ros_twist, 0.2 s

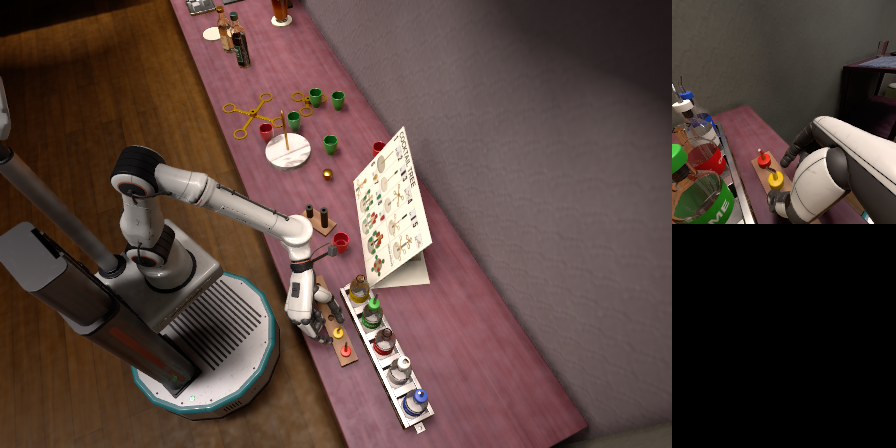R 236 -568 55, 15 -63 -77, -97 -22 -1, 25, tips 21 34 176, 21 99 178, 9 62 105, -14 57 93, -30 56 84. Base. Camera -50 -840 1235, 40 35 -85, 65 -76 -1

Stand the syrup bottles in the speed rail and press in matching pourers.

twist: {linear: {x: 0.011, y: -0.036, z: -0.045}, angular: {x: 0.00, y: 0.00, z: 0.00}}
gripper: {position: 0.025}
thumb: {thumb_x: 0.000, thumb_y: 0.000, thumb_z: 0.000}
index: {index_x: 0.000, index_y: 0.000, index_z: 0.000}
middle: {middle_x: 0.000, middle_y: 0.000, middle_z: 0.000}
ring: {ring_x: 0.000, ring_y: 0.000, ring_z: 0.000}
little: {little_x: 0.000, little_y: 0.000, little_z: 0.000}
cmd_vel: {linear: {x: 0.000, y: 0.000}, angular: {z: 0.00}}
